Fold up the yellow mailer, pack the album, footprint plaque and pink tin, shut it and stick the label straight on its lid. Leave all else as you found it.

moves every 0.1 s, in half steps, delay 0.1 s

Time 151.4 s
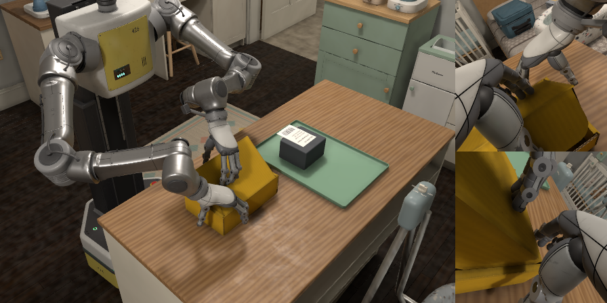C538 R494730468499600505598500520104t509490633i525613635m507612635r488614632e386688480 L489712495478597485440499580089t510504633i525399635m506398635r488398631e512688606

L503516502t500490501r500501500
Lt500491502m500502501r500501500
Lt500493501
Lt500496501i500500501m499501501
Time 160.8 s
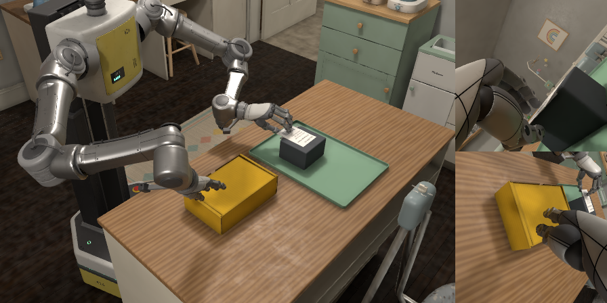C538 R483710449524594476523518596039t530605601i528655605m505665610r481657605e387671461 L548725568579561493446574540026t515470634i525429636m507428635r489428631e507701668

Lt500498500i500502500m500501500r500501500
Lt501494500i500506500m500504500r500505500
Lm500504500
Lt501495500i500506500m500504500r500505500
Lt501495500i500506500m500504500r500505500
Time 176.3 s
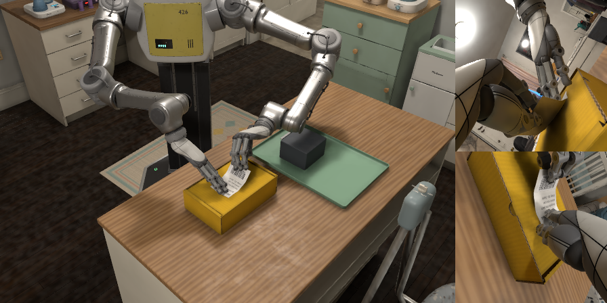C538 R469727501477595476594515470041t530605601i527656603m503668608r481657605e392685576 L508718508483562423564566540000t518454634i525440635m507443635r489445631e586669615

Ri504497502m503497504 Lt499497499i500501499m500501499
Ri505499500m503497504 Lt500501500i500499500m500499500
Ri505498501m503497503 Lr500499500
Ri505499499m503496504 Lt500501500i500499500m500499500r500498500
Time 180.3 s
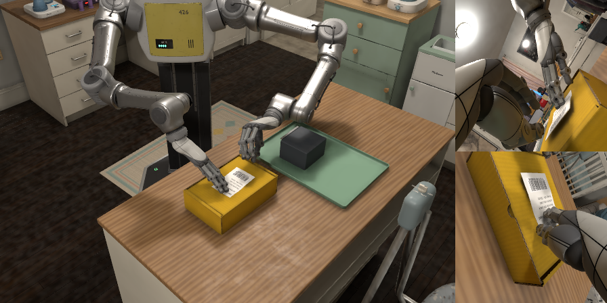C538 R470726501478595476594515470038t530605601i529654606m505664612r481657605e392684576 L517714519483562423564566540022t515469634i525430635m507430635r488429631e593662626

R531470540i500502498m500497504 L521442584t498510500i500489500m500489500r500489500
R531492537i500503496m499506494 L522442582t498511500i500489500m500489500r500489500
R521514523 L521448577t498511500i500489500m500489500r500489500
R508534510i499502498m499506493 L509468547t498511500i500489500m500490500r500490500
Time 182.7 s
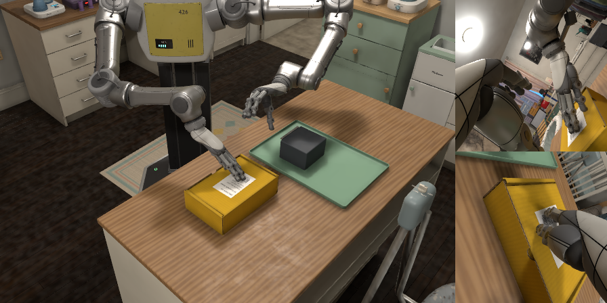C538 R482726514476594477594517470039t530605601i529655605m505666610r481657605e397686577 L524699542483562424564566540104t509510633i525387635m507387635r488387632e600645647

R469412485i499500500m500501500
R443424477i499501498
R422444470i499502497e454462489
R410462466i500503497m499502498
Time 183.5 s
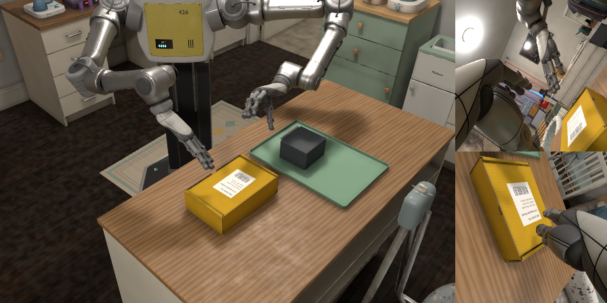C538 R457705503474594477594518470040t530605601i529656604m504667610r481657605e381674574 L523698542483562424564566540104t509510633i525387635m507387635r488387632e600645647

R479494496i500499500
Rm500501498
hold
hold
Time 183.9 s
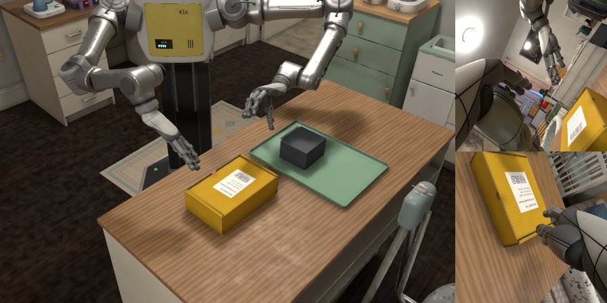C538 R450703501474594478594519470038t530605601i529655604m504664613r481657605e377673574 L524698542483562424564566540104t509510633i525387635m507387635r488387632e600645648

hold
R496498502
R495498504m500503496 L497496505
hold
L498496503
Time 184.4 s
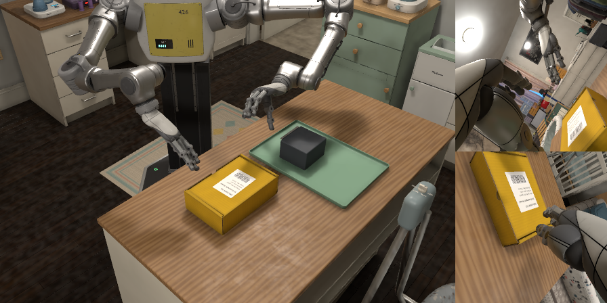C538 R450703501474594478593519470038t530605601i529655604m504663614r481657605e377673574 L523698542483562424564566540104t509510633i525387635m507387635r488387632e600645648

hold
hold
hold
hold
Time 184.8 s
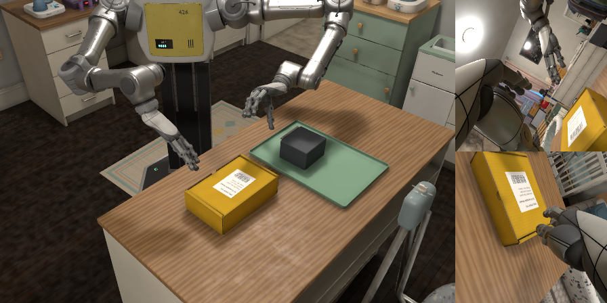C538 R450703501474594478593519470038t530605601i529655604m504663614r481657605e377673574 L523698542483562424564566540104t509510633i525387635m507387635r488387632e600644648

hold
hold
hold
hold
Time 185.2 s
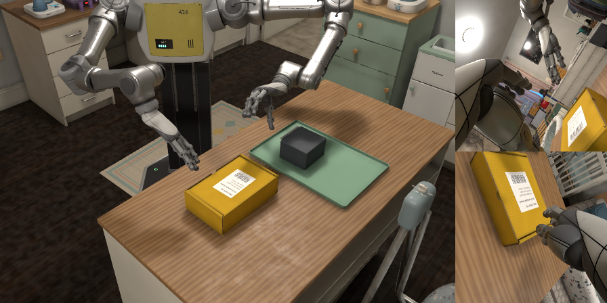C538 R450703501474594478593519470038t530605601i529655604m504663614r481657605e377673574 L523698542483562424564566540104t509510633i525387635m507387635r488387632e600644648

done
